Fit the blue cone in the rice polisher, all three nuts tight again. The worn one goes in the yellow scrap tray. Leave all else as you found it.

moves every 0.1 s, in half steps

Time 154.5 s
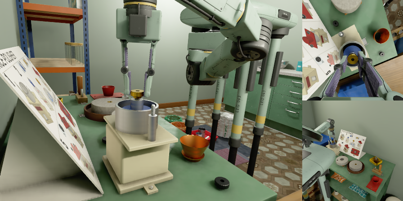C515 R493521356500600500599500489028e567494395

R500500500500610500500
R500500500500612500500
R500500500500606500500
R500500500500568500500
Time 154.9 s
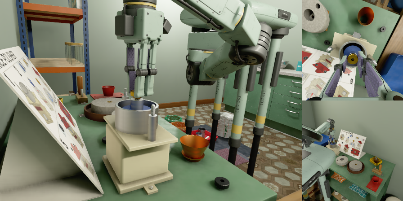C515 R493521356500600500565500424028e566496394

hold
R500500500500504500500
hold
R501500498500500500510
R501500498500496500506
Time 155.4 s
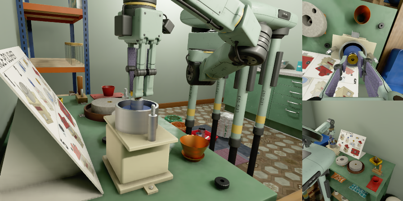C515 R493521356500600500561500421029e566497394

R500500500500486500500
R499500502500450500500
R500500500500410500500
R501500498500392500500
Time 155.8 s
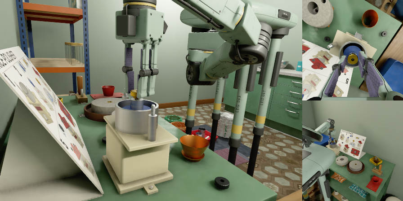C515 R493522356500600500585500447034e566496395

R500500500500390500500
R500500500500388500500
R500500500500388500500
R500500500500390500500
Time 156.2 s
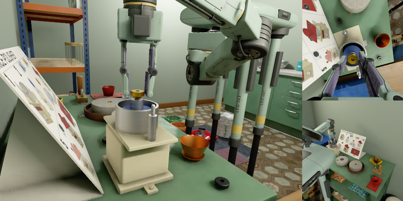C515 R493522356500600500597500525034e567492396

R500500500500388500500
R500498500500386500500
R500498500500390500500
R500500500500386500500
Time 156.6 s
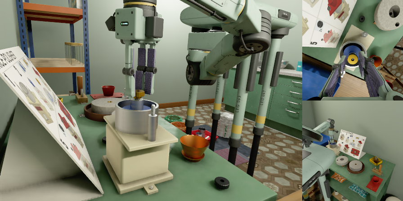C515 R493522356500600500549500587034e568488398

R500500500500386500500e504472515
R500500500500388500500
R500500500500388500500e503496503
R500500500500388500500
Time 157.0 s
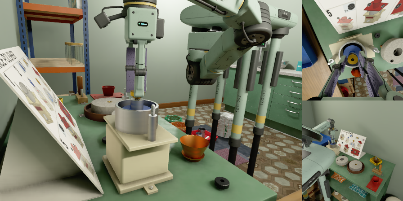C515 R493521356500600500470500595034e568484400

R500502500500388500500e500502500
R500498500498390499500e500500500
R500500500500388500500e500500500
R500500500500386500500e501504498
